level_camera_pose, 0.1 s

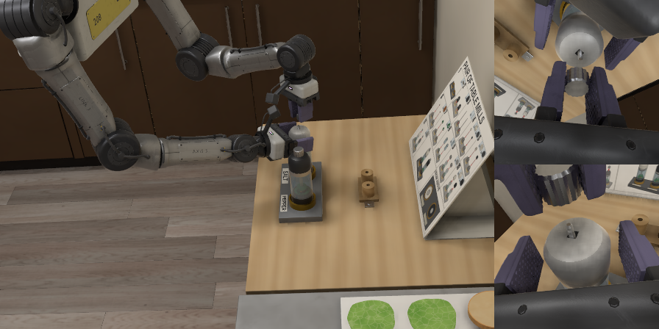R 11 1145 1752, 88 18 44, 45 0 -89, 80. L 20 1076 1755, 0 100 0, -58 0 81, 24. Base. Camera 2127, -6 57 82, 99 11 0
R503786688588518544545500411080 L505769689500600500442500581024 B500500500

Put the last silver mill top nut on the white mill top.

R503786687 L503772688500600500442500581014
